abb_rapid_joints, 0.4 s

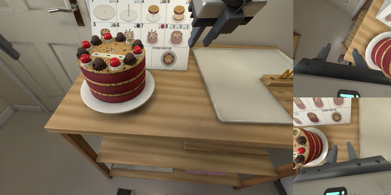R joints 115 37 -88 111 -90 84 62, 458 -87 206, 46 12 -88, 24 -97 -1, 30. L joints 126 86 -97 113 -87 104 41, 372 421 182, 25 7 -97, 26 -97 0, 68. Torso joints 344. Base. Camera 118 9 355, 66 8 -74, 11 -99 0
T_ROB_R: MoveAbsJ [114.6,36.6,-88.3,110.7,-90.1,84.3,62.1], vmax, fine, tool0;
T_ROB_R: g_MoveTo 30.1;
T_ROB_L: MoveAbsJ [125.5,85.9,-97.4,112.5,-86.9,103.7,41.0], vmax, fine, tool0;
T_ROB_L: g_MoveTo 68.5;
Set_torso [343.6];
Set_base [0.0,0.0,0.0];

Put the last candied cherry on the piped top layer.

T_ROB_R: MoveAbsJ [112.3,54.3,-91.6,115.3,-95.2,85.3,60.4], vmax, fine, tool0;
T_ROB_R: g_MoveTo 34.1;
T_ROB_L: MoveAbsJ [125.5,85.9,-97.4,112.6,-86.9,103.7,41.0], vmax, fine, tool0;
